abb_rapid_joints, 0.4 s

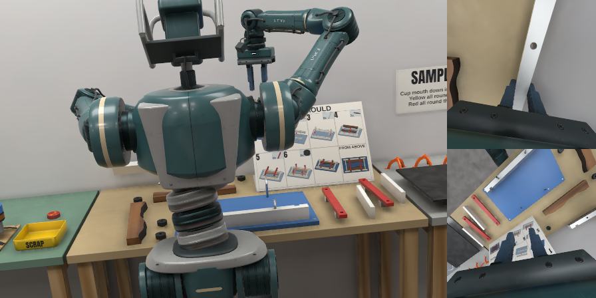R joints 148 42 -122 102 -48 94 -107, 391 -207 1294, 0 0 -100, 41 91 0, 31. L joints 98 22 -122 66 -88 50 137, 658 169 999, 40 -1 -92, 92 -1 40, 24. Torso joints 491. Base. Camera -1257 -45 1550, 96 -2 -26, -4 -99 -9
T_ROB_R: MoveAbsJ [148.4,41.9,-121.9,101.9,-48.1,94.2,-106.7], vmax, fine, tool0;
T_ROB_R: g_MoveTo 30.6;
T_ROB_L: MoveAbsJ [98.2,21.7,-122.0,65.7,-88.0,49.6,136.6], vmax, fine, tool0;
T_ROB_L: g_MoveTo 23.5;
Set_torso [491.0];
Set_base [0.0,0.0,0.0];

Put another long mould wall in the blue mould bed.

T_ROB_R: MoveAbsJ [144.6,59.1,-125.5,109.5,-61.3,94.5,-80.3], vmax, fine, tool0;
T_ROB_L: MoveAbsJ [106.6,29.6,-120.8,88.0,-87.2,52.7,130.7], vmax, fine, tool0;
T_ROB_L: g_MoveTo 0.4;
Set_base [-0.1,0.0,0.0];
